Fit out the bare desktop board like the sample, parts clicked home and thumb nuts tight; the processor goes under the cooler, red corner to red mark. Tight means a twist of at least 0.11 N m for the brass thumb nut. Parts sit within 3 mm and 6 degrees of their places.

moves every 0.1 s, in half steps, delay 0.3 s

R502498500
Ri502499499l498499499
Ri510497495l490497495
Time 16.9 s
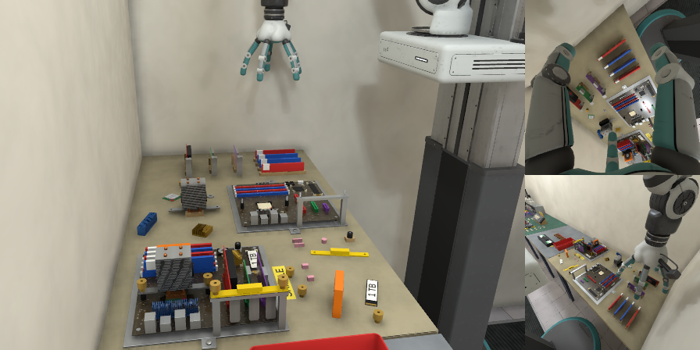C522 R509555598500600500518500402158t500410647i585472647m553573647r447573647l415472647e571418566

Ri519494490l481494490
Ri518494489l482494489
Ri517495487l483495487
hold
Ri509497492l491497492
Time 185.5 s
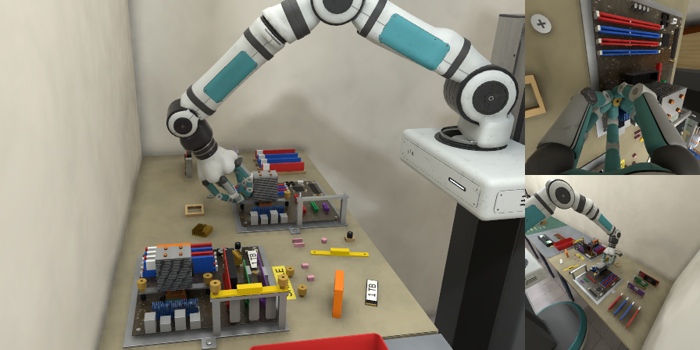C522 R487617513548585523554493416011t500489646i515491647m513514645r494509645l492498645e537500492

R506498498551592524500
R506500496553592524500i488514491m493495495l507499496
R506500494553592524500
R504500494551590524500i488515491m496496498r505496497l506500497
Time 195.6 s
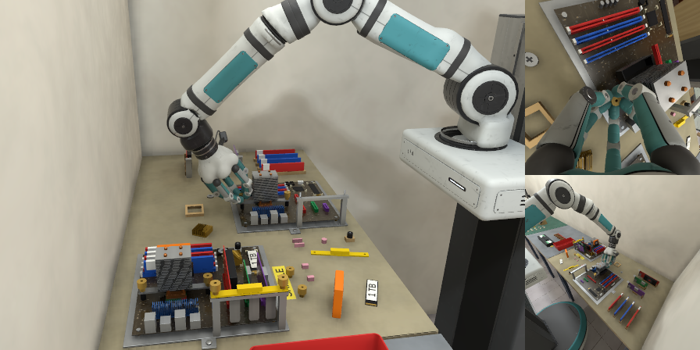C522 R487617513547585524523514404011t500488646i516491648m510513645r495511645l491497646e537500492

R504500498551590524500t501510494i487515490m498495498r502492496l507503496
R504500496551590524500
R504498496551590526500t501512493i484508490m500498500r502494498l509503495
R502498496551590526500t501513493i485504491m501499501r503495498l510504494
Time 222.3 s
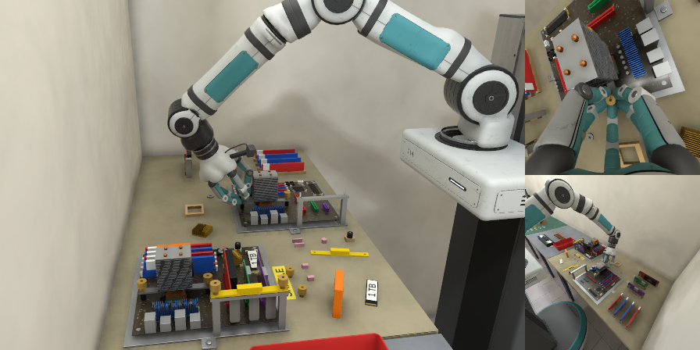C522 R488617513548585524420553472014t500482647i514495647m508511647r493510648l485495647e537500492

Rt500512493i480506487m490485489r510486489l519505488
Rt500513494i479507487m490484489r510486489l520504488
hold
R504500502510520506500t500512494
R504500502531556517500
R504502502545580522500t500506497i483506489m492487491r508488491l517501490
R504502500549588524500t500499501i489506493m495493496r502493496l513498494
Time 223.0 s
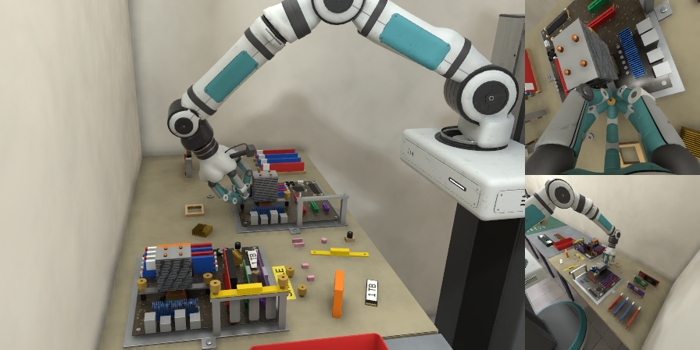C522 R488617513548585524419553474009t500485646i513496647m507510646r493509646l486497647e537500492

R504502500549588526500t500501500i489506493m493494495r502492496l512500494
R506504500549588526500
R506508502549588524500t500501500i493504496m493497496r500494497l506501497
R506508502549590524500
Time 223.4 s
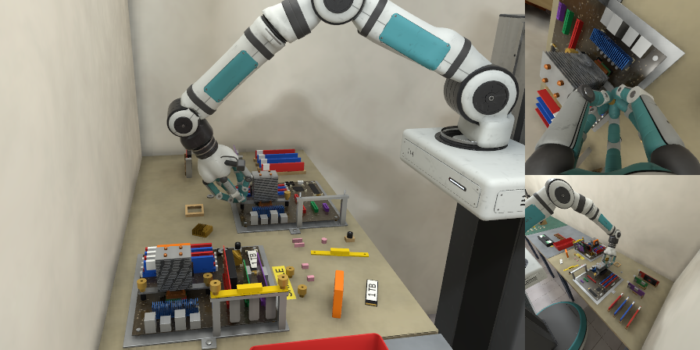C522 R487616513548585524416536540006t500488644i512494647m509506646r497510645l487498646e537500492

R506506502549590526500i495505497m493498497r498491497l507497497
R506504502549588526500t500504497i493505495m493497496l510494496
R506504502549588524500t500504498i492506495m493495496r499489496l512493496
R508504500549590524500t500505497m493496496l514491494
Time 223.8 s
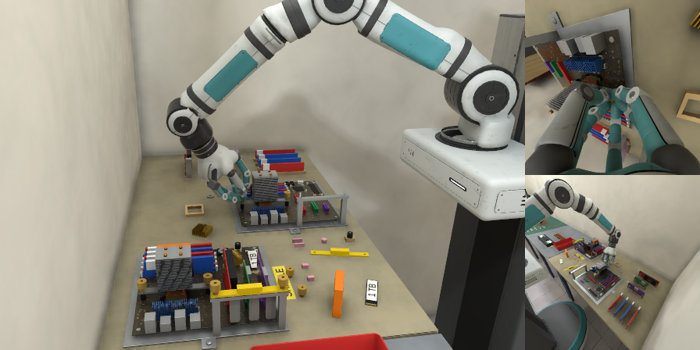C522 R487617512548585524458498591009t500486645i510494646m509506645r498513645l487502646e537500492

R508504498549590526500i494507496r496491497l514489495
R506504498549588526500t500502499i497507497m494502499r492494500l510488497
R506504496549588524500i496506497r492495500
R506506494549590524500t500506497i494505496m493497497r493495501l510486497
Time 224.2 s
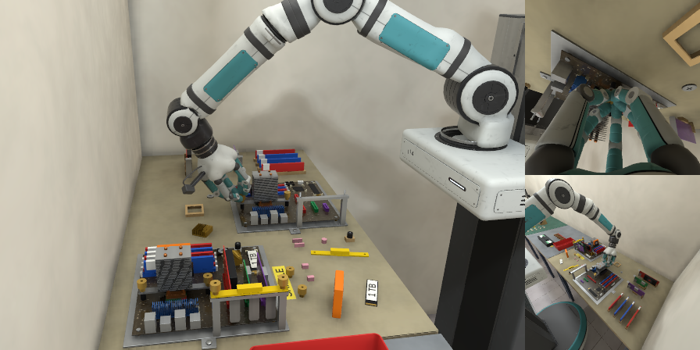C522 R487617513548585524525461589006t500487645i508493645m508504644r501511644l487506645e537500492

R504506494539570521500t500504498i495504497m494500498r496494499l508485498
R504506494518534511500i495506497l507484499
Rm492502498
Rt500505498i495508496m493500498l506483501
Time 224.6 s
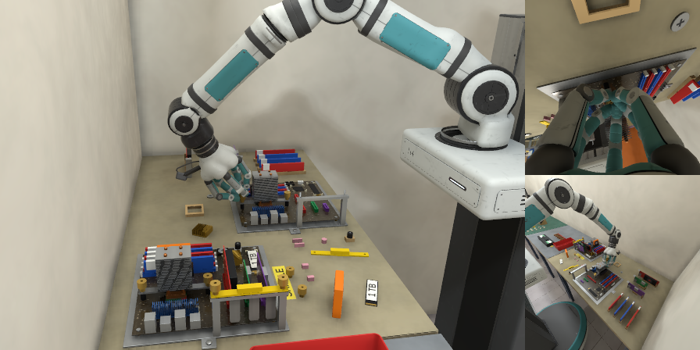C522 R488616514548585524576447537006t500487645i508494645m509504644r502510643l489509643e537500492

R502506494500502500500i493508495m492499497r495493499l507483500
Rt500507497i492509494m491497496r496491498l508482499
Rt500509494i491506494m490496495r497490497l510482498
R502498500500500500500m489495494r498489496l511481497
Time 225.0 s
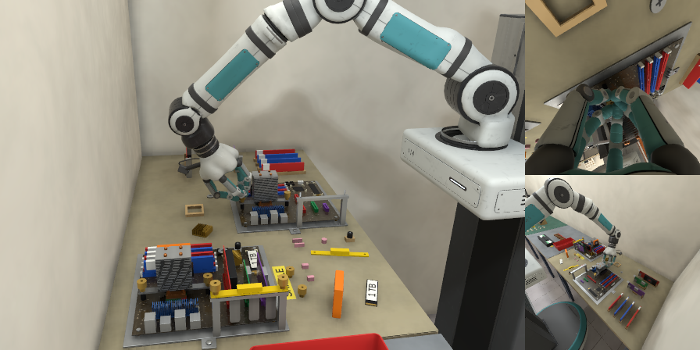C522 R488616513548585524580447529008t500486645i509494646m510504645r502511643l490509643e537500492

Rt500509495i489508493m488495494r498488496l513481497
Rt500511494i488507492m488494493r499488495l514481495
Ri487508491m487493492r500487494l515481494
R502498500500500500500i486510490m487493492r501486493l517481493
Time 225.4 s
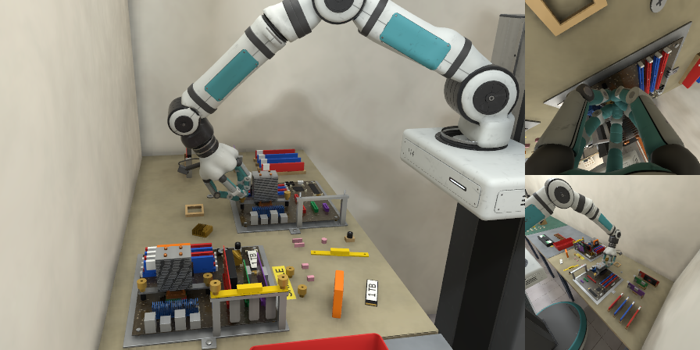C522 R488616513548584524579446529008t500486645i509493646m510504645r502511643l489508643e537500492

Ri485511489m486492491r501485492l518480493
Ri486511489
Ri486509489m485492491l518481492
R502498500500500500500i487511489m485493491
Ri488512489m484493491r500485492
Rt500511493l517481492
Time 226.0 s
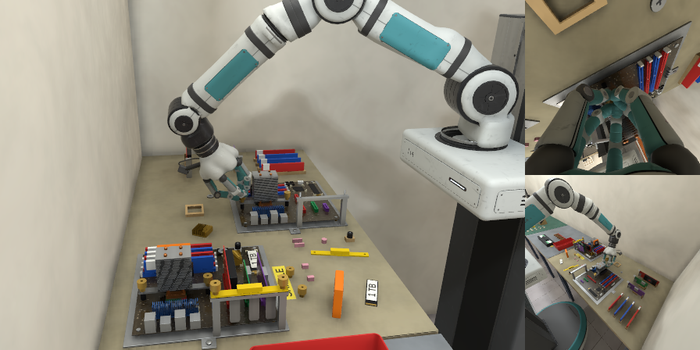C522 R488616514549584524579446530006t500485645i509493645m509501643r502510643l489507644e537500492

Ri489509490m484494492r500486492
Rt500509494i492507492m487494493r501490493l514486493
Rt500503498i500503498m491499498r498496498l504497498
Rt500499500i506500500m494501500r497501500l498501500
Rt500499500i506500500m494501500r496501501l497500500
Rt500498500i506501500m494501499r497500500
Ri504501500m495501498r498500499l499500499
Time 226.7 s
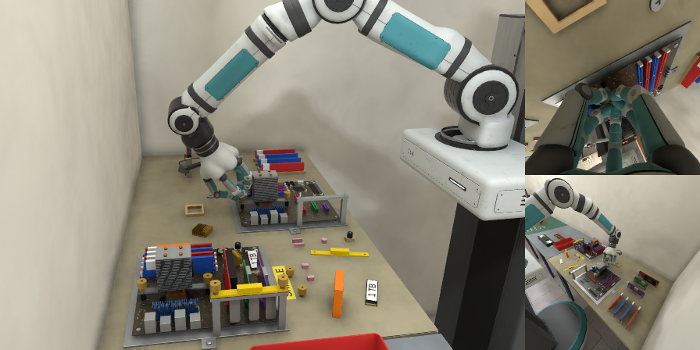C522 R488615514548584524579446530007t500484645i512492645m507501644r499511644l487506644e537499492

Rt500497500i504500500m497502498r498501499l499499499
Rt500495501i507500501m500509500r494504501l495496501
Rt500496501m502515501r491504502l495493502
Rt500498501i504501501m505517501r492504502l496491502
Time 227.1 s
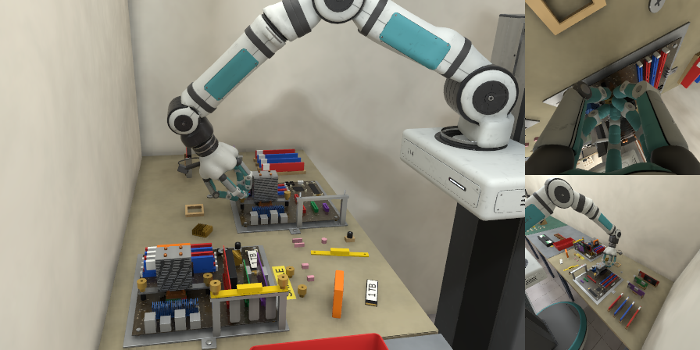C522 R488616514548584524579446530010t500482645i518492645m507502644r496513644l483506644e537499492

Ri501501501m504511502r494504503l498492502
R498494496500504504500m502503502r495504503
R492488490i499500501r495505503
R488482488i498500500m500498501l500499500
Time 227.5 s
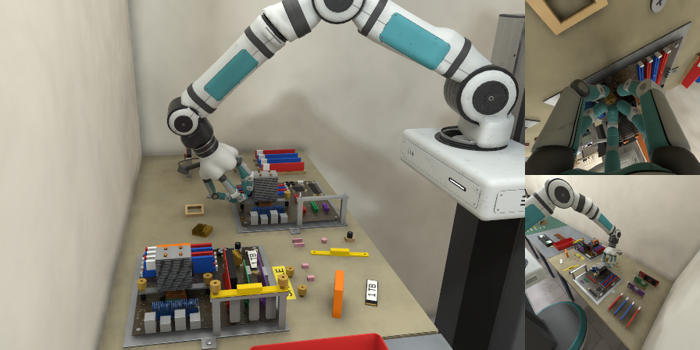C522 R488616513549584524579446530024t500478646i524493646m510518645r490514644l479496646e537500492

R486478491m501499500r500501500l500499500
R492484496r501499500
R500492500i499500500m501500500
hold
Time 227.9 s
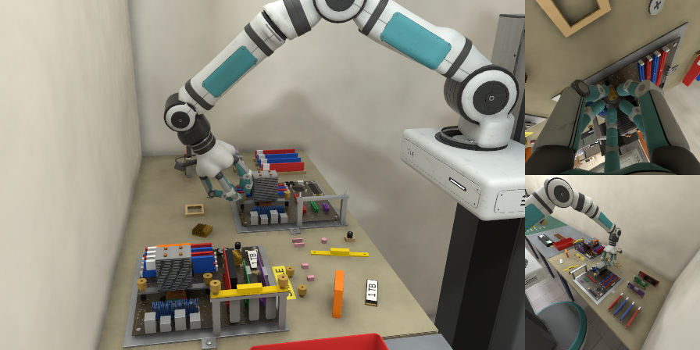C522 R485613511548585523580447528028t500478646i523493647m510517647r485519647l479494647e538499491

Ri499500500m501500500
Rr501500499
Rl501500500
Ri499500500m501500500
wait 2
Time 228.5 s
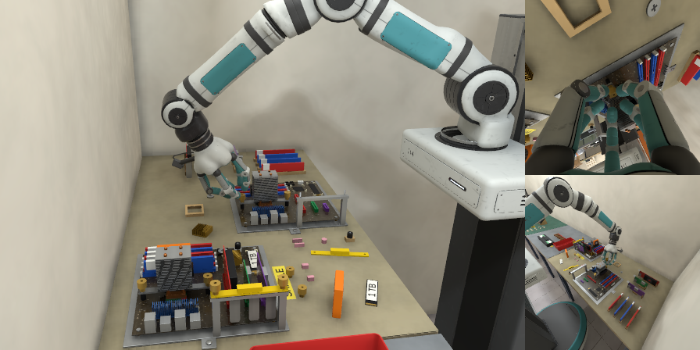C522 R485612511548585523580447528027t500478646i521493647m512517646r487517646l480494647e538499491

hold
R502476502496496504500
R504452502490492508500
R512428504483486517500
R520416505477478523500
R532422507477476527500
R544442510477476529500
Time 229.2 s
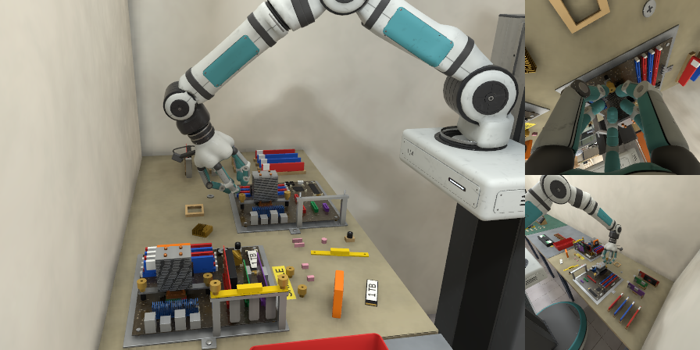C522 R485605511543588521581453534027t500478646i521493647m512517646r487517646l480494647e545489492

R559466516477472531500
R571486519477470533500
R579494521479468535500
R579498521481468535500
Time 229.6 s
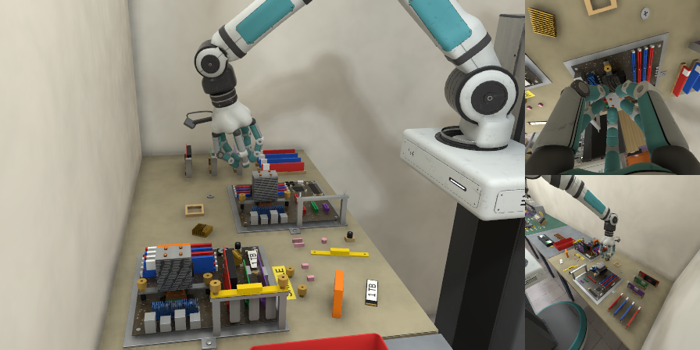C522 R492591513519598510580478556027t500478646i521493647m512517646r487517646l480494647e567470494

R571500517483470533500
R563502516487474531500
R555508514491478528500
R540520510493480524500
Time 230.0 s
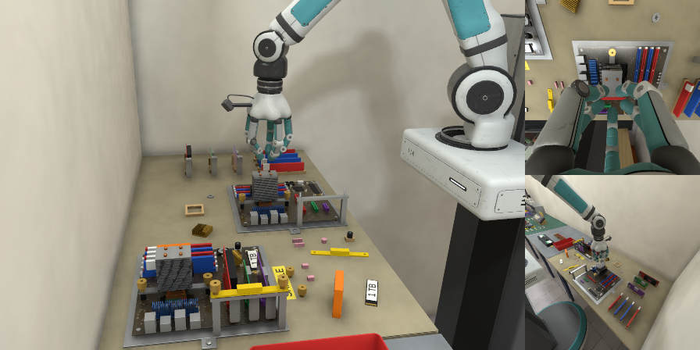C522 R508590517492600496566508575027t500478646i521493647m512517646r487518646l480494647e589460495

R530530507495482520500
R524536507495484520500
R518540505497486520500
R512544504499486518500
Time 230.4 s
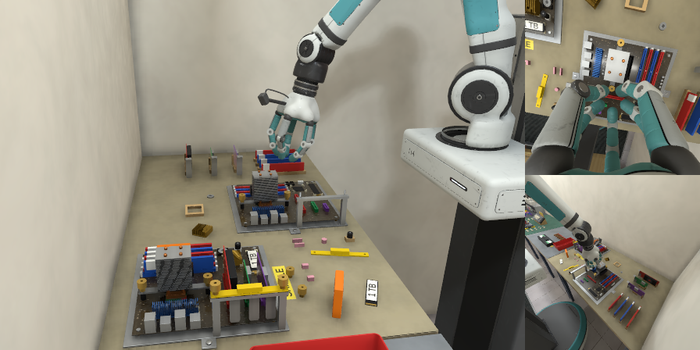C522 R518593519472595487549526583027t500478646i521493647m512517646r487518646l480494647e596458496

R510544502497486518500
R508544504497488518500
R504544504499490518500
R502538502501492514500
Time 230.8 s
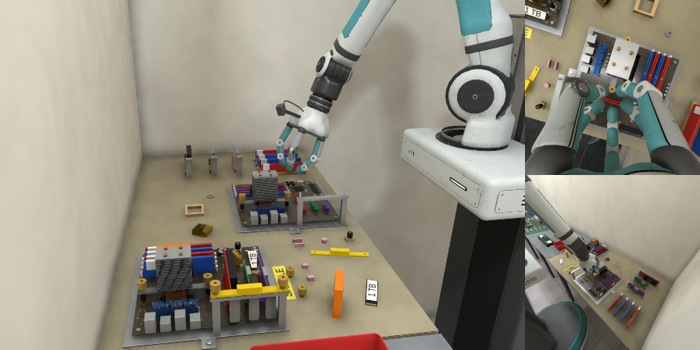C522 R522602519461590481536534587027t500478646i521493647m512517646r487518646l480494647e591461502

R502520500
hold
hold
R500498500
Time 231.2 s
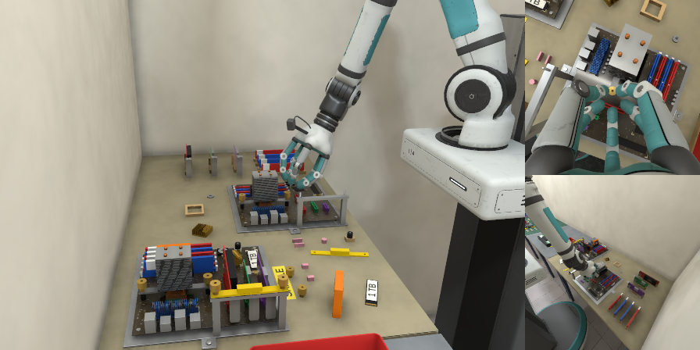C522 R522611520453585477526539588027t500478646i521493647m512517646r487518646l480494647e584464509

hold
hold
R498504498
R496510498
R494514496
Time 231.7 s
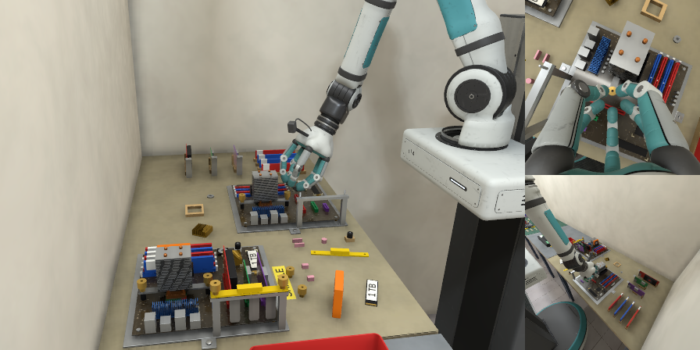C522 R522611520452585477526538589027t500478646i521493647m512517646r487518646l480494647e584464509

R492514496
R494516496
R494516496
R492514496
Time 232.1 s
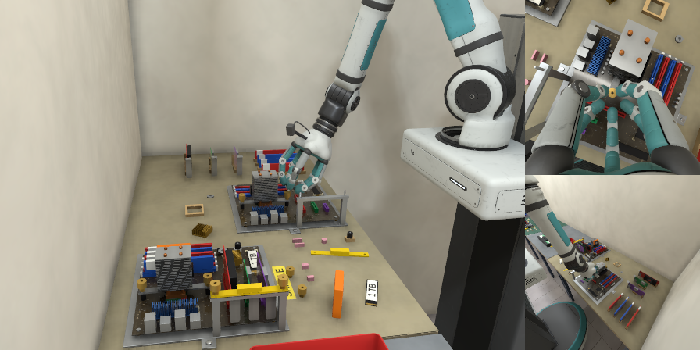C522 R521613519453585477526538589027t500478646i521493647m512517646r487518646l480494647e581466511

R494514498t500501500i499501500m499499500r501499500l502500500
R496508498t500505500i497501500m497496500r502497500l505501500
Ri502499501
Rt500505500m497496500r503497500l505502500
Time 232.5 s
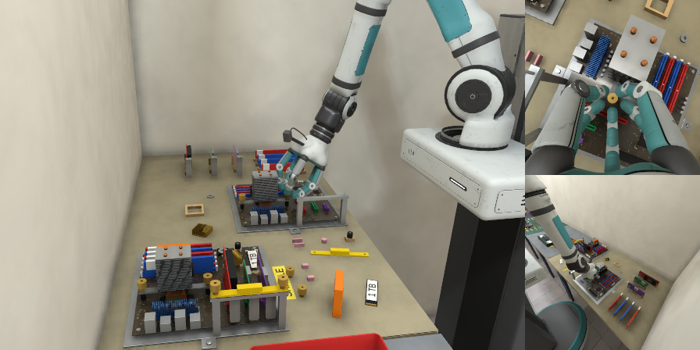C522 R519617519453585477526538589027t500478646i519494646m512517646r487518646l480494647e577468513

Rt500499500m497496500r503496500l505502500
Rt500499500m497496500l505502500
Rm497496500r503496500l506502500
Rm500499500r503496500l501500499
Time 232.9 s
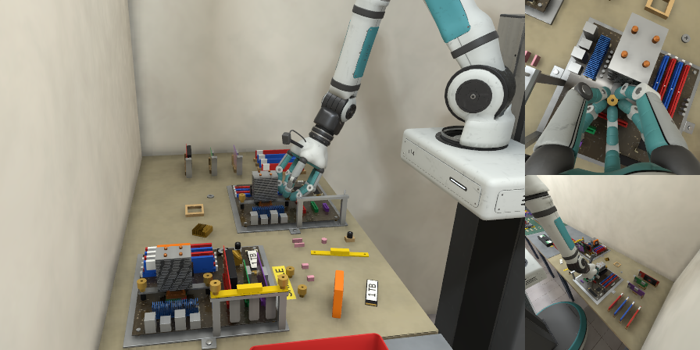C522 R519618518452585477526539589019t500482647i517495645m509513647r490514646l485495647e576469513

R498500500t500502499i501499500m498498498r500499499l504501498
Rt500507497i494501497m494492494r504494495l510504494
Rt500511494i487504493m490487490r508488490l517506489
Rt500514492i483505491m488483487r511485488l521507486
Rt500513493i484504491m488484488r510486490
